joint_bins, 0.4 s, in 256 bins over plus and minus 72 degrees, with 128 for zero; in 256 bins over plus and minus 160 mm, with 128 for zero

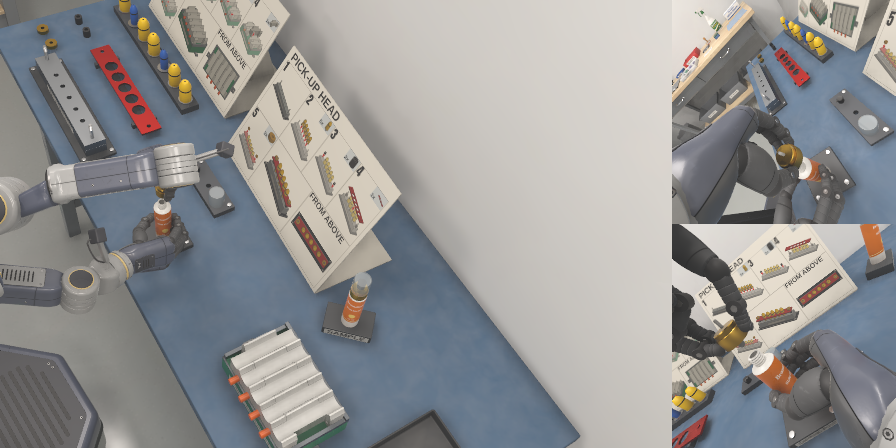R joints 76 -44 -46 110 53 -43 -14, 476 -87 938, 61 73 -29, 77 -64 1, 28, tips 15 26 124, 21 69 125, 4 70 125, -12 68 122, -28 65 109. L joints -63 76 49 42 -87 -115 100, 486 -81 1032, 0 0 -100, -14 -99 0, 25, tips 15 -26 124, 25 -65 125, 7 -65 125, -10 -43 56, -22 -42 51. Torso joints 615. Base. Camera 57 -897 2268, 44 38 -82, 78 -60 14

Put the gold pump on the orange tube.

128 128 128 128 128 128 128 36 128 128 128 128 128 128 128 128 128 128 128 128 128 128 128 127 135 146 122 114 128 141 26 129 128 128 128 128 128 128 128 128 128 128 128 128 128 128 128 128 128 128
